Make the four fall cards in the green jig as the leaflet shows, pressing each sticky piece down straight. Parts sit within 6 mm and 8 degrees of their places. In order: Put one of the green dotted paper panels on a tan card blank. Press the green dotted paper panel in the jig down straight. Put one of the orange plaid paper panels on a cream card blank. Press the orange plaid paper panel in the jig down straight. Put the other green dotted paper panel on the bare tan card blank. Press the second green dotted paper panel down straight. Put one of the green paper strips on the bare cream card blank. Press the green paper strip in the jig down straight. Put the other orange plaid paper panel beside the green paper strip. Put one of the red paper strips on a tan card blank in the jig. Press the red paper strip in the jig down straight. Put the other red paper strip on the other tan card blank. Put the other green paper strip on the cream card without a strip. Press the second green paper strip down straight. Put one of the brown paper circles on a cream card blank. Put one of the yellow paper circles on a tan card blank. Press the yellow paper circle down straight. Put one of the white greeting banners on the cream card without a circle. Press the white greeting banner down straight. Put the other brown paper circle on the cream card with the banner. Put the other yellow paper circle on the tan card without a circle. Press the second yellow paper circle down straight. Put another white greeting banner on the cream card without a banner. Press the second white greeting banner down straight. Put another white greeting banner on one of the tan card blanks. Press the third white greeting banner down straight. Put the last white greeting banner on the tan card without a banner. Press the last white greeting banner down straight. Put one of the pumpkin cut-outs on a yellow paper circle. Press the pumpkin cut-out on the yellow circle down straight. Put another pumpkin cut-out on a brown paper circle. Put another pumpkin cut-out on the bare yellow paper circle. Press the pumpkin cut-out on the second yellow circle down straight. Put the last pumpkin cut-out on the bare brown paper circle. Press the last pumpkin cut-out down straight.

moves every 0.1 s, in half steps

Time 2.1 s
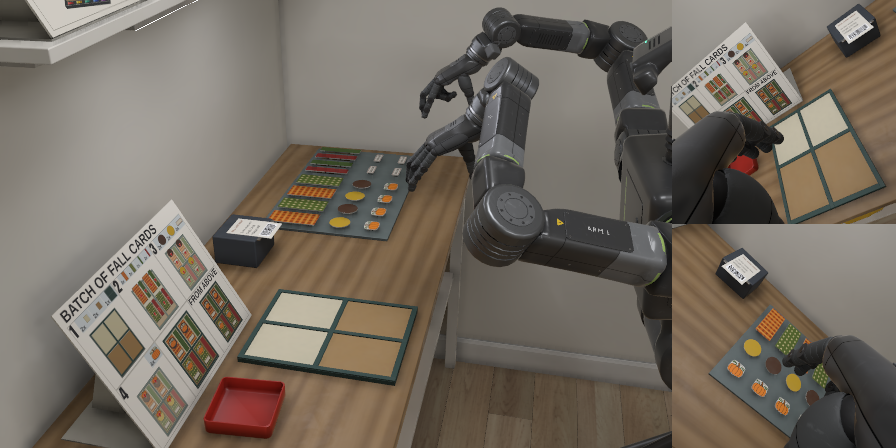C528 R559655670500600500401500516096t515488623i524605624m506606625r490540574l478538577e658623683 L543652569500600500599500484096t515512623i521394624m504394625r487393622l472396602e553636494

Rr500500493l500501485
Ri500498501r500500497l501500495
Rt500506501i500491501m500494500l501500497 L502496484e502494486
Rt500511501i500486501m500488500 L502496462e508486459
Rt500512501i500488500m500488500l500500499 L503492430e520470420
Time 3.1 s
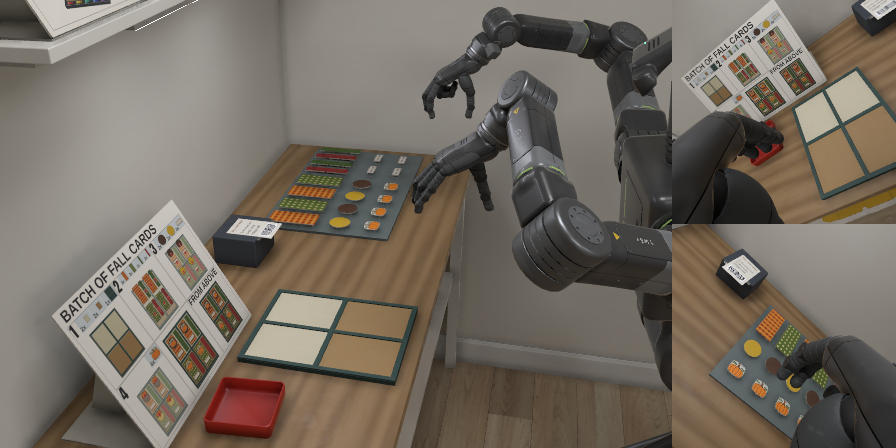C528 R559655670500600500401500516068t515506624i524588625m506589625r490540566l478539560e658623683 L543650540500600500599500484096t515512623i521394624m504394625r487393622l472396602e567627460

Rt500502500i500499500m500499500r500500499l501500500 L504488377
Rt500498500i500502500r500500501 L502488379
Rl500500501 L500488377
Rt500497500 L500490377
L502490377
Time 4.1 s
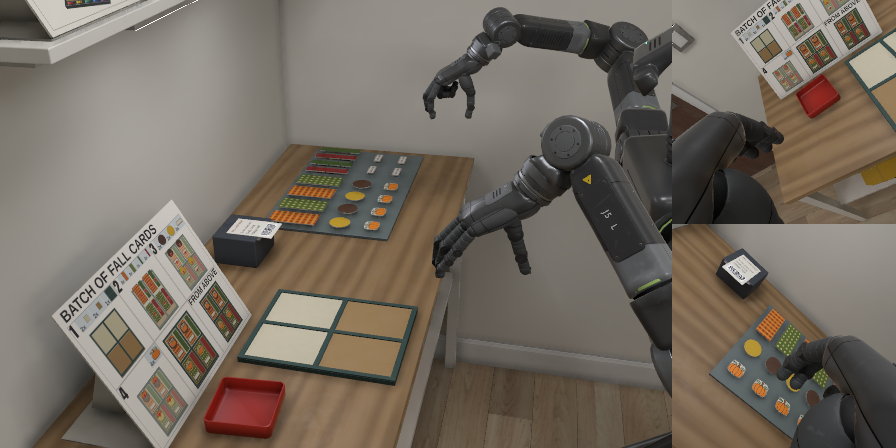C528 R559655670500600500401500516067t515506624i524588625m506588625r490540566l479539560e658623683 L544645479500600500599500484096t515512623i521394624m504394625r487393622l472396602e600646424

L501490401
L499492423
L499496455
L499498482
hold
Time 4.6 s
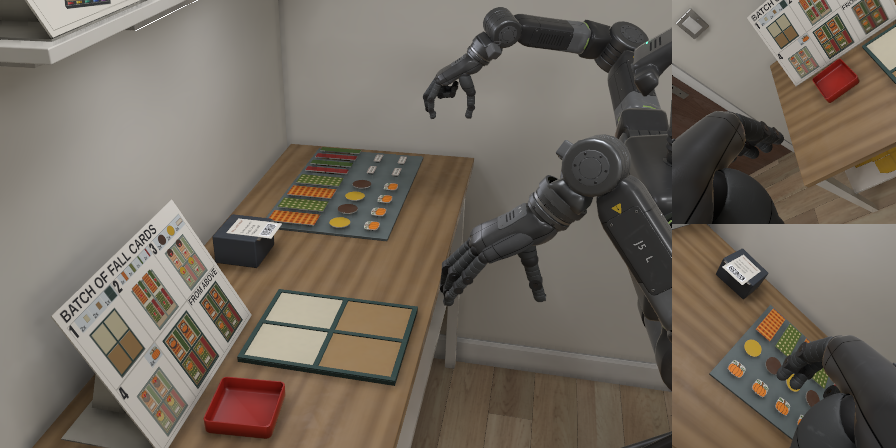C528 R559655670500600500401500516067t515506624i524588625m506588625r490540566l479539560e658623683 L545644463500600500599500484096t515512623i521394624m504394625r487393622l472396602e608650421

hold
L500498500
hold
hold
R501500508
R505502519e506506503
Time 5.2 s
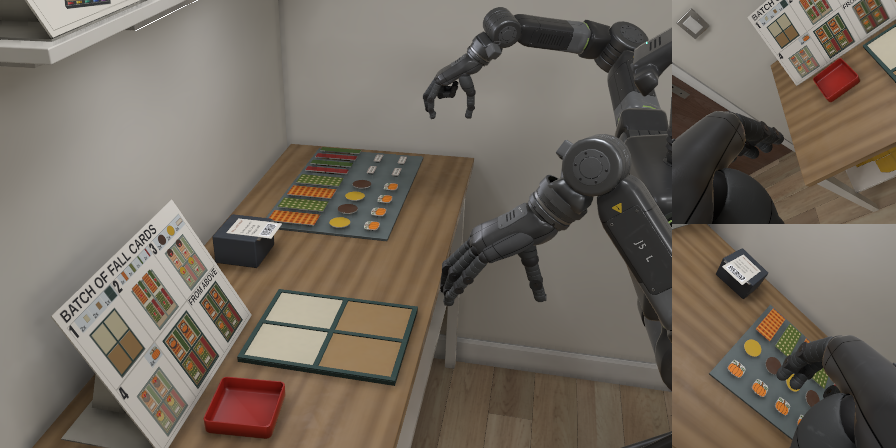C528 R559655670500600500401500516067t515506624i524588625m506588625r490540566l479539560e658623683 L545643463500600500599500484096t515512623i521394624m504394625r487393622l472396602e608650421

R509506532498500498500e512510504
R516510543496500497500e514514504
R520516554495500495500e515522506
R523520564495500495500e517528509
R526528571493498495500e517532511
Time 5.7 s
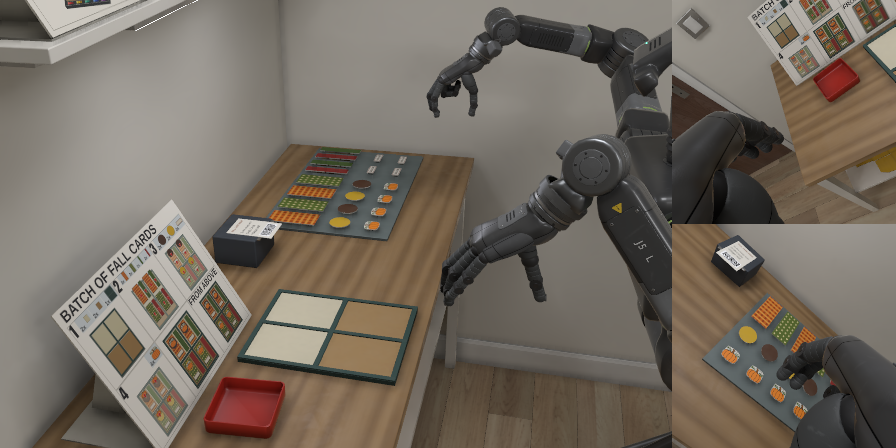C528 R563657680503600497401503516067t515506624i524588625m506588625r490540566l479539560e661628684 L545643463500600500599500484096t515512623i521394624m504394625r487393622l472396602e608650421

R531536575493496495500e519538511
R535546576491494495500e517542511
R535556574489492494500e510546512
R536564572489488494500e508550511
R534574568488484496500e502552512
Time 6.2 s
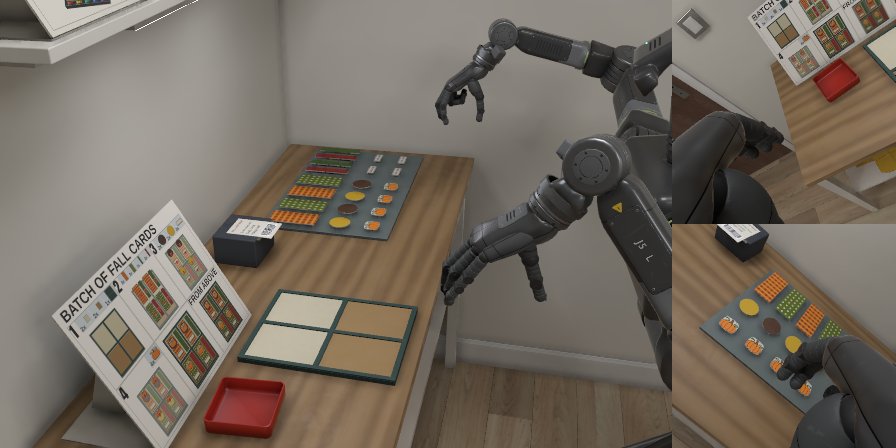C528 R572670699507599488401509510067t515506624i524588625m506588625r490540566l479539560e665639687 L545643463500600500599500484096t515512623i521394624m504394625r487393622l472396602e608650421

R531584559486480496500e496556512
R525588550486476498500e486556512
R518592539488474498500e480558511
R512592530490470500500e476556511
R505590521490468502500
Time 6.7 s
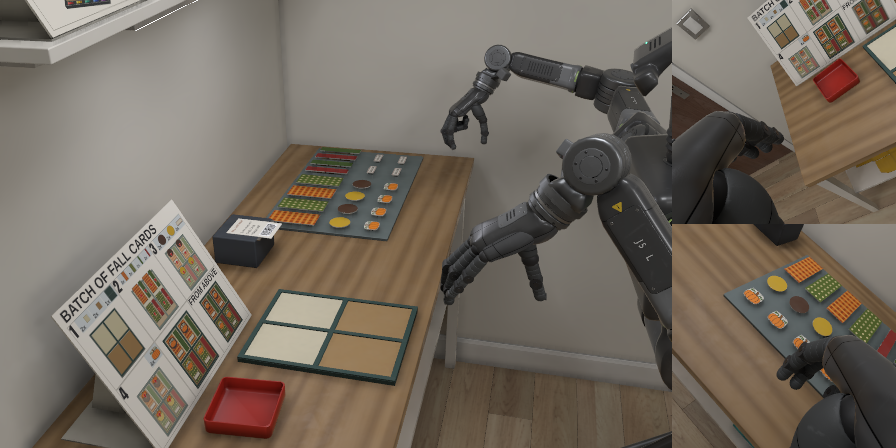C528 R578692711512597479401510488067t515506624i524588625m506588625r490540566l479539560e662653690 L545643463500600500599500484096t515512623i521394624m504394625r487393622l472396602e608650421

R498588514491466505500
R493584509493464507500e457544506
R485574504497462510500e451532503
R480560501500462510500e447522500
R478552499504462511500e443516502
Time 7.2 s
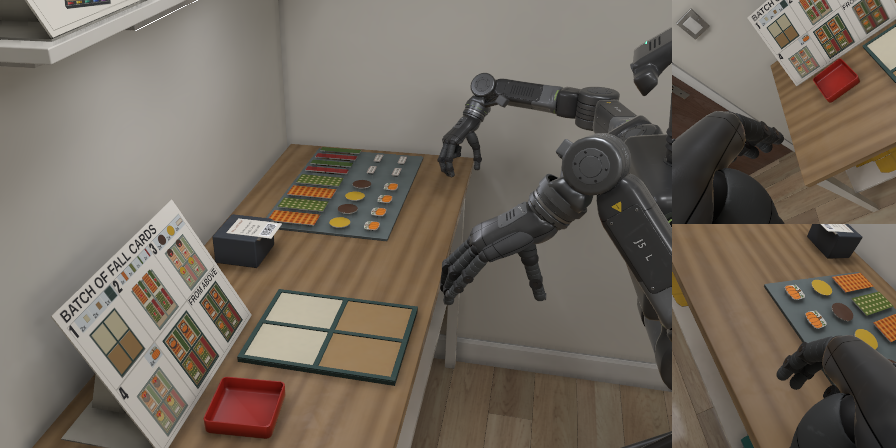C528 R576711713512597478409502458067t515506624i524588625m506588625r490540566l479539560e651663691 L545643463500600500599500484096t515512623i521394624m504394625r487393622l472396602e608650421

R478542501504464511500e444514498
R475528502506466511500e446506496
R475518504508468511500e453500493
R477508507510470512500e452492495
R478502509512472512500e460490494
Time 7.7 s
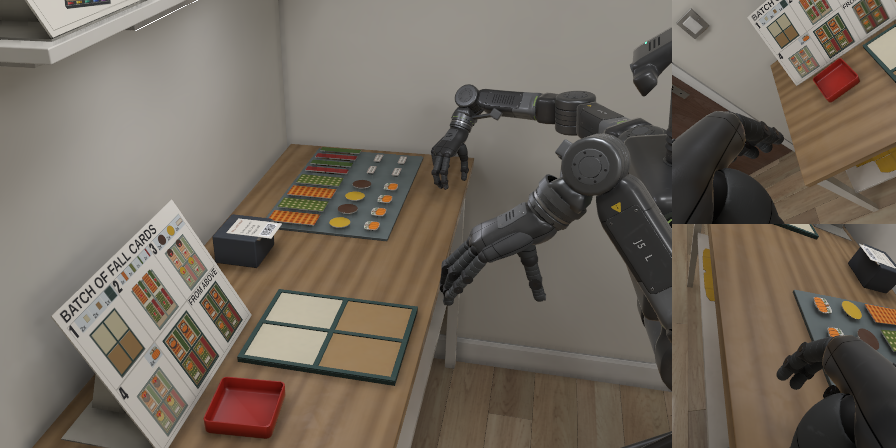C528 R570719715508599486425497434067t515506624i524588625m506588625r490540566l479539560e638664690 L545643463500600500599500484096t515512623i521394624m504394625r487393622l472396602e608650421

R478494511512476512500e462488494
R482492509511478510500e467488493
R484486510511480508500e466486495
R486488510509484507500e475488492
R489488508507488505500
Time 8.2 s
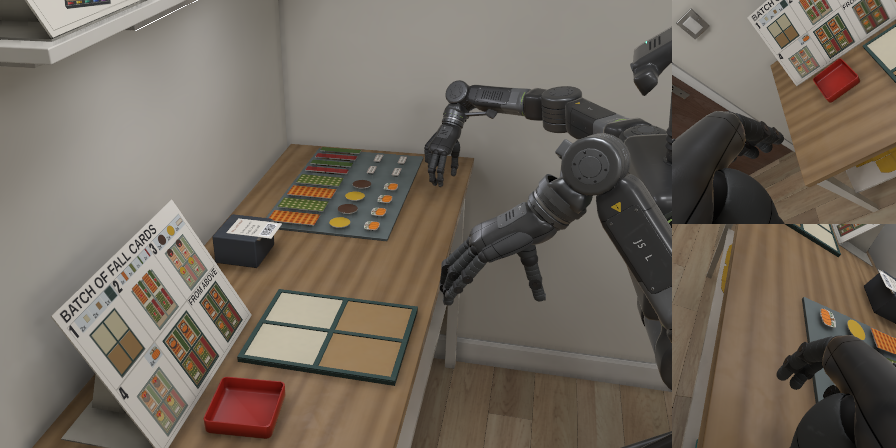C528 R565717718501600496439498421067t515506624i524588625m506588625r490540566l479539560e629661688 L544643463500600500599500484096t515512623i521394624m504394625r487393622l472396602e608650420

R495490507506492503500
R495492503504496503500
hold
R500498498502500500500
hold
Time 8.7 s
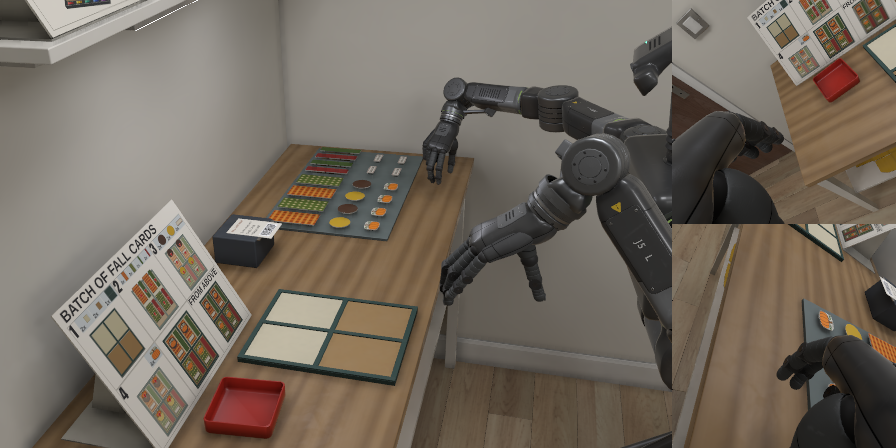C528 R564716719499600499442499419067t515506624i524588625m506588625r490540566l479539560e628660688 L544643463500600500599500484096t515512623i521394624m504394625r487393622l472396602e608650420

hold
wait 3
R500496500
hold
R500496498
hold
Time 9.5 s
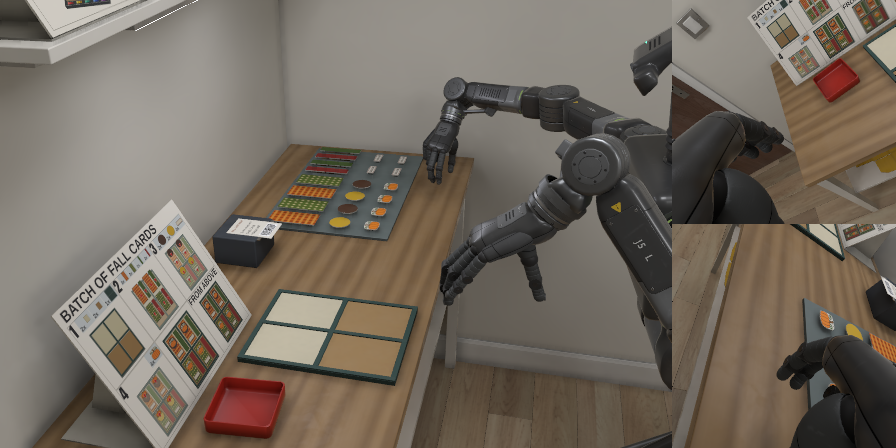C528 R564716719500600499442499419067t515506624i524588625m506588625r490540566l479539560e628660688 L544643463500600500599500484096t515512623i521394624m504394625r487393622l472396602e608650420

hold
hold
B501498501
B505491506
B511481514
B517471523
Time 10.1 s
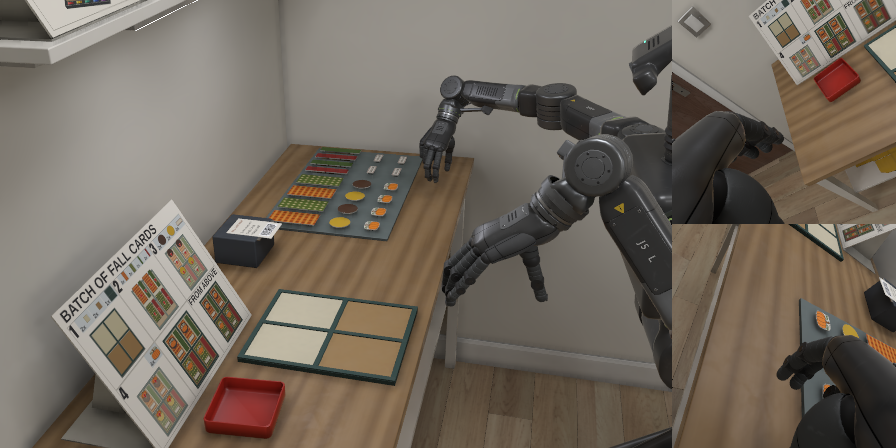C528 R560714720499600500443500418067t515506624i524588625m506588625r490540566l479539560e625660691 L545644463500600501599500486096t515512623i521394624m504394625r487393622l472396602e609650424

B523462529
B528454535
B532447540
B535443543
B536442544
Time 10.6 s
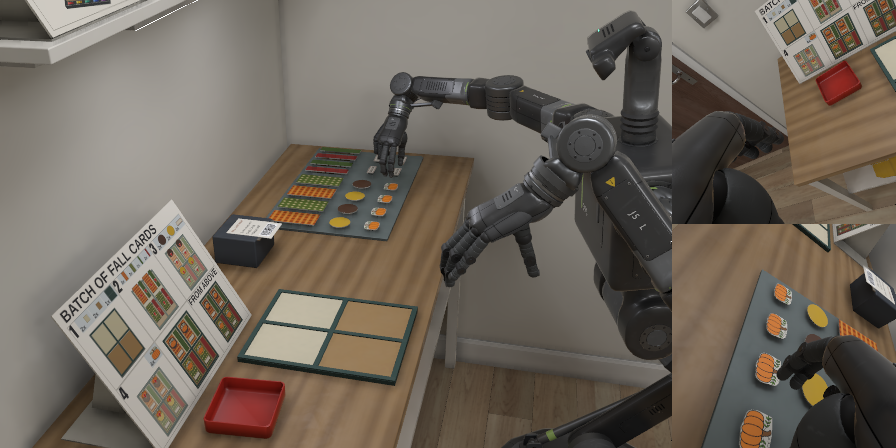C528 R528715734500600499454499411067t515506624i524588625m506588625r490540566l479539560e596660713 L546643478500600500600500498096t515512623i521394624m504394625r487393622l472396602e615650445

B536442544
B534445542
B532449540
B528455535
B523462529
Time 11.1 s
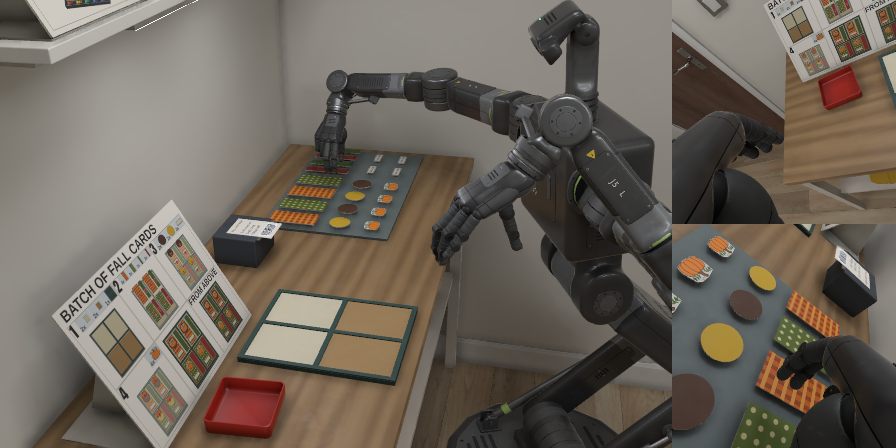C528 R488716744500600499468499405067t515506624i524588625m506588625r490540566l479539560e559660732 L544643493500600500599500513096t515512623i521394624m504394625r487393622l472396602e617650471

B517471522
B510482514
B504492506
hold
hold
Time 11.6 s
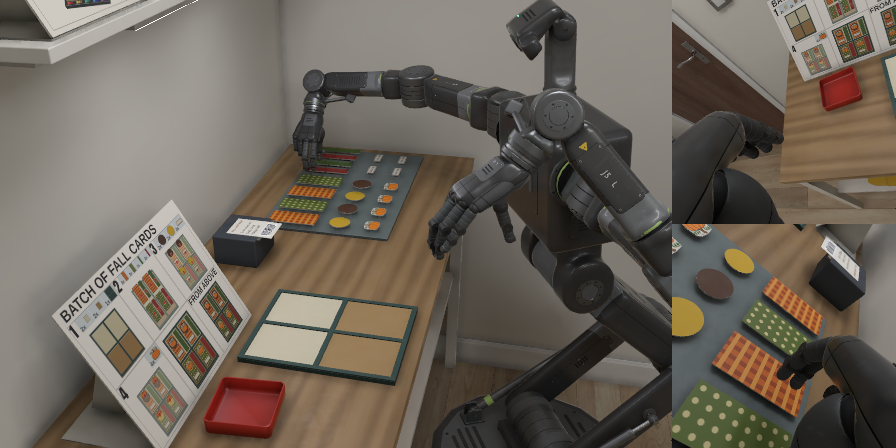C528 R476716745500600499472499404067t515506624i524588625m506588625r490540566l479539560e548660738 L543643497500600500598500518096t515512623i521394624m504394625r487393622l472396602e618650479

hold
hold
hold
hold
hold
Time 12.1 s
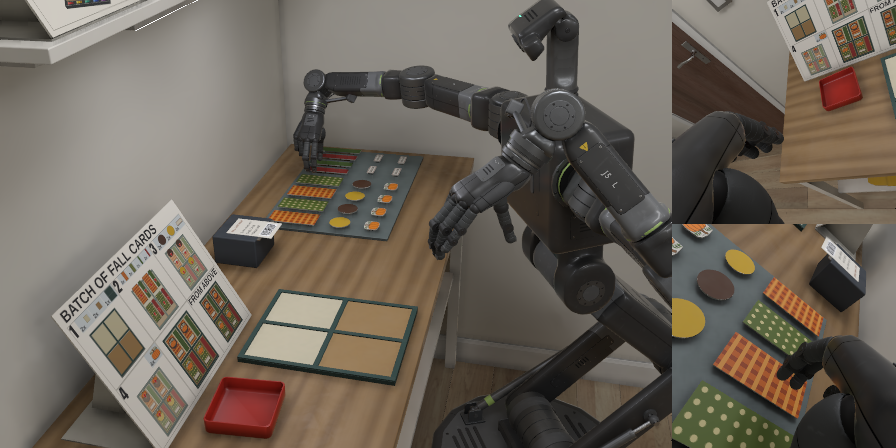C528 R476716745500600499472499404067t515506624i524588625m506588625r490540566l479539560e548660737 L543643498500600500598500518096t515512623i521394624m504394625r487393622l472396602e617650479

hold
R505514505
R508532511
R514550516
R514554514500498500500
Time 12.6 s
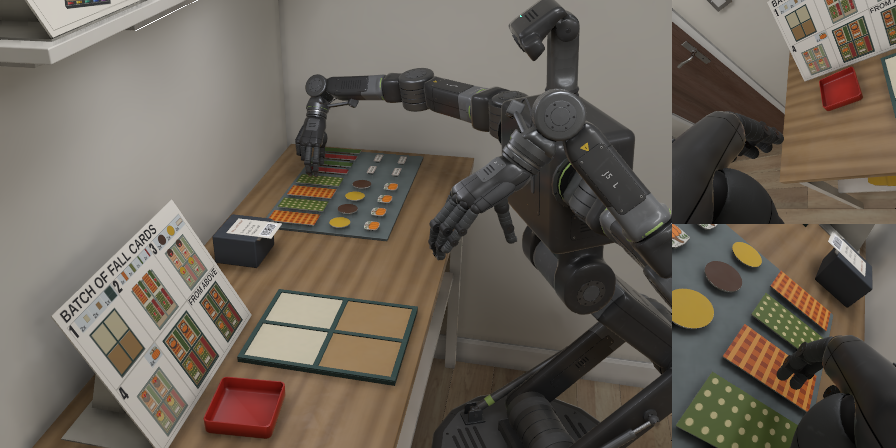C528 R478721747500600499472499404067t515506624i524588625m506588625r490540566l479539560e547662737 L543643497500600500598500518096t515512623i521394624m504394625r487393622l472396602e618650479

R510548512
R503536505
R502524500
R500518498
hold
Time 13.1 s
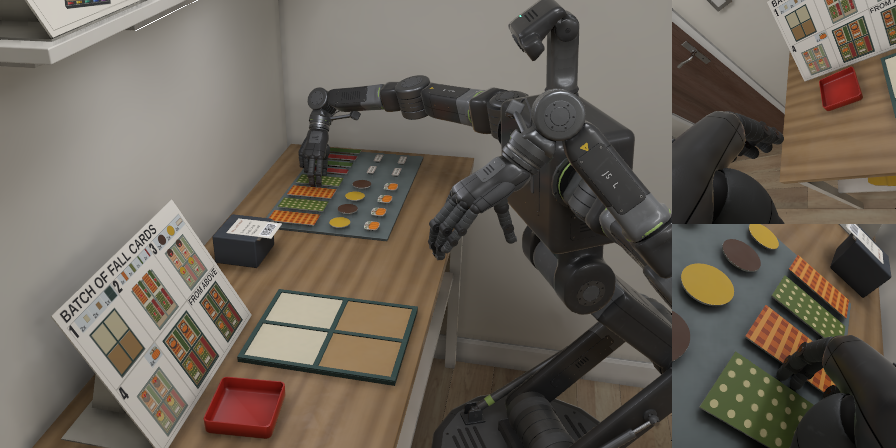C528 R479730748500600499473499404067t515506624i524588625m506588625r490540566l479539560e546667735 L543643497500600500598500518096t515512623i521394624m504394625r487393622l472396602e618650479

hold
hold
hold
R500502498t500506500i500494500m500495500
R501500496t500512500i500488500m500489500
Rt500513500i500488500m500488500
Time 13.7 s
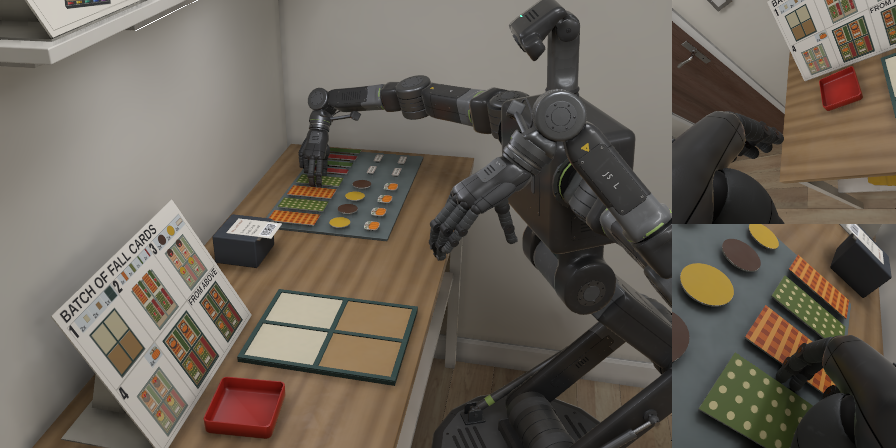C528 R479730748500600500473499404061t515508624i524582625m506585625r490540566l479539560e546667736 L543643497500600500598500518096t515512623i521394624m504394625r487393622l472396602e618650479

R500498498t500512500i500494500m500488500
Rt501503500i500499500m500502500
R500500500t501507500i499498500m500500499r500500498l500500499
R500500500t501512499i499495499m500499499r500500497l500500497
Rm500496499l501500497
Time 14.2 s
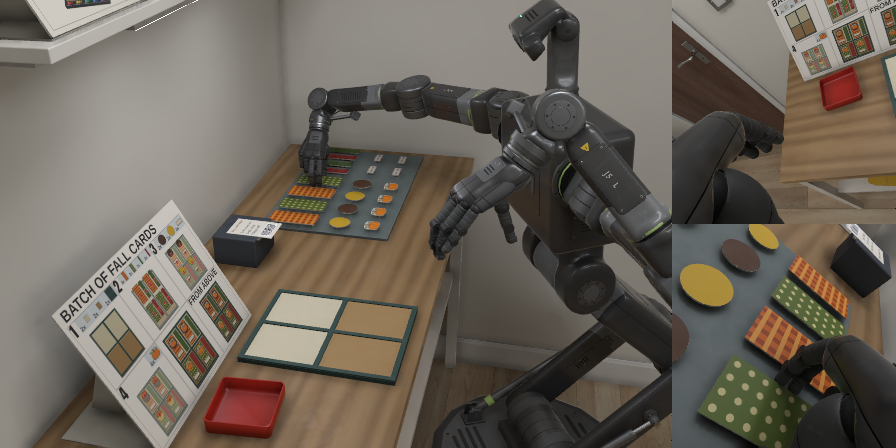C528 R479730748500600500473500404054t515511624i523580625m506581625r490540564l478539558e546666736 L543643497500600500598500518096t515512623i521394624m504394625r487393622l472396602e618650479

Rt500513499i500493499m500495499r500500497
R499490496r500500497l501501498
R499472496l501500498
R498458486r500500497l500500498
R499456469t501513499r500500497l500500498
